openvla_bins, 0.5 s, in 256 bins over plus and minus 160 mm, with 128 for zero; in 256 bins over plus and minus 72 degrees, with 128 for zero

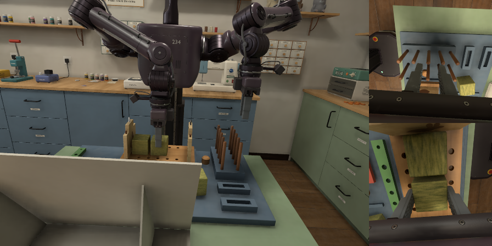R -87 59 770, -5 94 33, 2 -33 94, 55. L 193 -30 707, -5 94 33, -7 33 -94, 28. Base. Camera 409, 5 -94 -33

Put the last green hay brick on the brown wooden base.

128 128 128 128 128 128 158 74 166 89 129 116 125 186 128 128 128
